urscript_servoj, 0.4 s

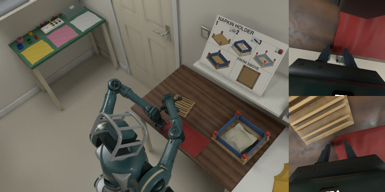R joints 90 -20 -103 38 -86 83 57, 525 122 786, 8 -8 -99, 3 -100 8, 44. L joints 105 38 -117 120 -97 63 -96, 403 117 785, 15 -8 -98, 2 -100 8, 44. Torso joints 264. Base. Camera -168 -658 2369, 33 53 -78, 73 -67 -14
servoj([1.5662, -0.3519, -1.8030, 0.6700, -1.4964, 1.4500, 0.9943]) # right
rq_move(154) # right
servoj([1.8352, 0.6590, -2.0415, 2.0982, -1.6932, 1.1026, -1.6683]) # left
rq_move(152) # left
set_torso([0.264])
set_base([0.000, 0.000, 0.0000])

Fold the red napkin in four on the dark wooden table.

servoj([1.5673, -0.3615, -1.8018, 0.6612, -1.4961, 1.4522, 0.9955]) # right
servoj([1.8335, 0.6773, -2.0347, 2.0835, -1.6493, 1.1036, -1.7125]) # left
